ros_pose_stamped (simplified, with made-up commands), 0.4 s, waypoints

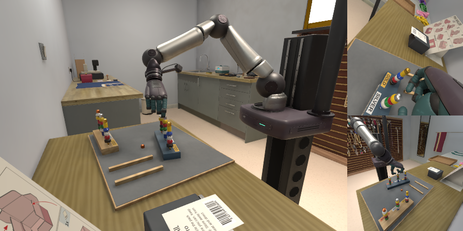R 564 28 128, 0 1 -100, 9 100 1, 16, tips 17 25 106, 17 69 108, 7 43 74, -10 40 66, -21 39 60. Base. Camera 703 667 334, -27 -92 -30, -96 29 -2
pose: {position: {x: 0.5641, y: 0.0283, z: 0.1279}, orientation: {x: 0.045, y: 0.999, z: 0.003, w: 0.001}}
gripper: {position: 0.0163}
thumb: {thumb_x: 0.0170, thumb_y: 0.0250, thumb_z: 0.1065}
index: {index_x: 0.0173, index_y: 0.0692, index_z: 0.1080}
middle: {middle_x: 0.0066, middle_y: 0.0434, middle_z: 0.0739}
ring: {ring_x: -0.0098, ring_y: 0.0404, ring_z: 0.0663}
little: {little_x: -0.0211, little_y: 0.0388, little_z: 0.0597}
base: {forward: 0.0000, left: 0.0000, turn_left: 0.000}

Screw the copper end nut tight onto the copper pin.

pose: {position: {x: 0.6420, y: 0.0206, z: 0.0256}, orientation: {x: -0.018, y: 1.000, z: 0.003, w: -0.001}}
gripper: {position: 0.0167}
thumb: {thumb_x: 0.0167, thumb_y: 0.0244, thumb_z: 0.1068}
index: {index_x: 0.0166, index_y: 0.0697, index_z: 0.1079}
middle: {middle_x: 0.0066, middle_y: 0.0434, middle_z: 0.0740}
little: {little_x: -0.0209, little_y: 0.0388, little_z: 0.0597}
base: {forward: 0.0000, left: -0.0001, turn_left: 0.000}
